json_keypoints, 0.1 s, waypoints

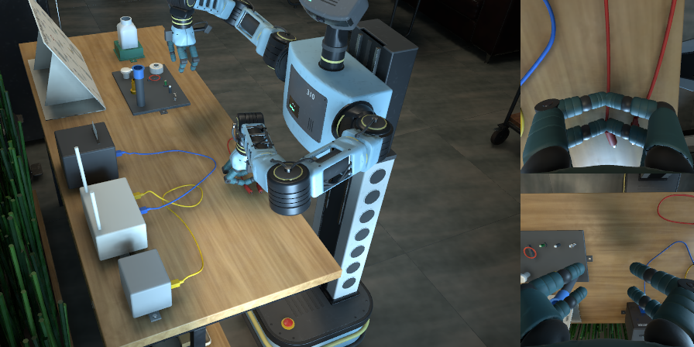R 336 -370 1040, 0 0 -100, 0 100 0, 54, tips 19 -35 118, 19 35 118, -19 35 118, -19 -36 118. L 286 -13 842, -2 -13 -99, -99 17 -1, 0, tips 19 3 109, 19 -6 110, -19 -7 106, -19 5 107. Base. Camera 815 1055 1863, -37 -68 -64, -90 43 7
{"right": {"points": [336.4, -370.4, 1160.2, 336.4, -407.2, 1040.1, 336.3, -333.5, 1040.2], "thumb": [18.6, -34.9, 117.7], "index": [18.6, 35.0, 117.8], "middle": [-18.6, 35.2, 117.7], "ring": [-18.6, -35.5, 118.0]}, "left": {"points": [287.5, 2.9, 961.2, 275.7, -11.1, 842.2, 295.4, -14.5, 842.3], "thumb": [18.6, 3.0, 108.6], "index": [18.6, -5.7, 109.8], "middle": [-18.6, -7.5, 106.1], "ring": [-18.6, 5.3, 107.2]}, "base": [0.0, 0.0, 0.000]}

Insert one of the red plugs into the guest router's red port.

{"right": {"points": [335.4, -370.2, 1160.3, 336.0, -406.8, 1040.3, 335.9, -333.4, 1040.4], "thumb": [18.6, -35.1, 117.7], "index": [18.6, 34.9, 117.9], "middle": [-18.6, 35.3, 118.0], "ring": [-18.6, -35.5, 118.1]}, "left": {"points": [287.6, 2.1, 975.2, 275.1, -11.5, 856.2, 294.8, -14.8, 856.2], "thumb": [18.6, -12.1, 93.2], "index": [18.6, 17.3, 82.4], "middle": [-18.6, 10.8, 87.7], "ring": [-18.6, -13.7, 85.8]}, "base": [0.0, -0.7, 0.000]}
